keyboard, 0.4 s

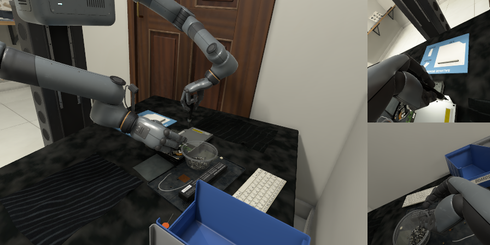R 8 333 573, 72 50 48, 55 -1 -83, 8, tips 17 29 123, 25 63 125, 6 44 75, -13 40 66. L 56 343 855, -5 100 -1, 100 5 5, 8, tips 16 -34 123, 25 -58 124, 6 -59 124, -14 -43 56. Base. Camera 960, 3 44 90, 100 -7 0

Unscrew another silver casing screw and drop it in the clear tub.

L> a2 f2 w2 k2 e35 l1 x8
